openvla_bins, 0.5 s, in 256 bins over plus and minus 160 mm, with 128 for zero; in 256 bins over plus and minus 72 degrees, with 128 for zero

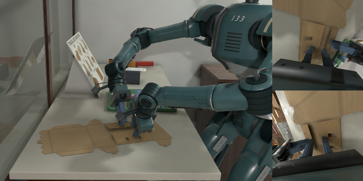R -49 110 1120, 17 93 -34, -27 38 89, 29. L -4 133 1061, -23 57 79, -23 -82 52, 30. Base. Camera 471, 4 -95 -29

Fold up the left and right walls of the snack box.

124 98 133 134 127 130 68 134 106 107 122 128 126 70 128 128 128
